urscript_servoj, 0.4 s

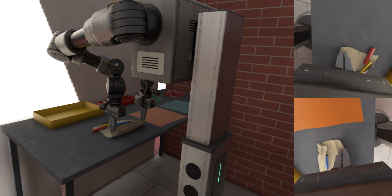R joints 80 4 -124 127 -70 -33 122, 308 -106 60, 9 0 -100, -100 0 -9, 2. L joints 79 6 -123 128 -71 -34 121, 308 113 61, 10 -1 -100, 100 0 10, 2. Torso joints 805. Base. Camera -392 718 448, 62 -75 -25, -76 -64 4
servoj([1.3984, 0.0649, -2.1700, 2.2212, -1.2221, -0.5809, 2.1323]) # right
rq_move(251) # right
servoj([1.3865, 0.0993, -2.1542, 2.2412, -1.2399, -0.5994, 2.1194]) # left
rq_move(251) # left
set_torso([0.805])
set_base([0.000, 0.000, 0.0000])

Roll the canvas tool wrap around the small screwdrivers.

servoj([1.3230, 0.0659, -2.2004, 2.2076, -1.2048, -0.6501, 2.1208]) # right
rq_move(255) # right
servoj([1.3090, 0.0950, -2.1826, 2.2237, -1.2248, -0.6661, 2.1098]) # left
rq_move(255) # left
set_base([0.000, 0.000, -0.0003])
